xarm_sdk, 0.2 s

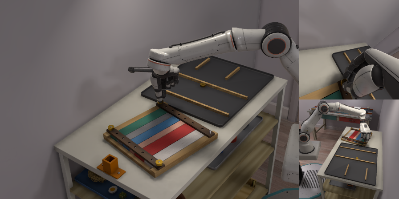R 726 32 78, 0 -3 -100, 25 -97 3, 8, tips 21 52 177, 34 81 178, 9 81 177, -14 57 94, -30 56 85. Base. Camera 140 1529 1132, 33 -77 -55, -93 -36 -4
arm.set_servo_cartesian([725.8, 31.8, 77.6, 178.2, 0.3, 14.5])
arm.set_gripper_position(50)
arm.move_thumb(21.1, 51.8, 176.6)
arm.move_index(33.9, 81.1, 177.9)
arm.move_middle(9.1, 81.1, 177.5)
arm.move_ring(-14.1, 56.9, 93.7)
arm.move_little(-30.0, 55.7, 84.7)
base.move(0.0, 0.0, 0.0)

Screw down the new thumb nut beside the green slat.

arm.set_servo_cartesian([725.0, 30.9, 78.6, 178.4, -0.3, 31.5])
arm.set_gripper_position(47)
arm.move_thumb(21.2, 51.9, 176.3)
arm.move_index(34.1, 80.9, 178.1)
arm.move_middle(9.1, 81.2, 177.5)
arm.move_ring(-14.3, 57.0, 93.5)
arm.move_little(-29.7, 55.8, 85.1)
base.move(-0.1, 0.1, 0.0)
